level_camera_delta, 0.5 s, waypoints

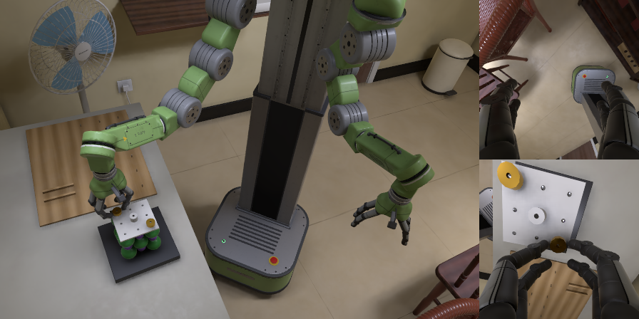R -282 1013 710, 0 100 0, -76 0 -65, 29, tips 18 -23 146, 18 22 147, -18 21 146, -18 -20 146. L 498 1005 675, 0 100 0, -93 0 37, 126, tips 18 74 147, 18 -74 147, -18 -74 147, -18 74 147. Base. Camera 1993, 6 74 67, 100 -8 0

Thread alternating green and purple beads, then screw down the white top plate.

R494500482500367500499i500500500m500500500r500499500 L500500500 B500500500
